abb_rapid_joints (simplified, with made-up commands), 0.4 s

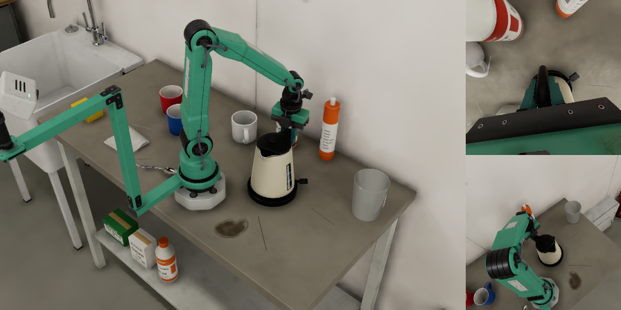R joints -62 1 130 50 140, 145 273 1085, -1 -1 -100, 98 21 -1, 21. Camera 939 -808 2152, -53 55 -65, 73 68 -2
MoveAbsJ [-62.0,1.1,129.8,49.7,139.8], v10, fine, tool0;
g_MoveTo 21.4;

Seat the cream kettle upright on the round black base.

MoveAbsJ [-61.9,1.1,129.8,49.7,139.8], v10, fine, tool0;
g_MoveTo 59.4;
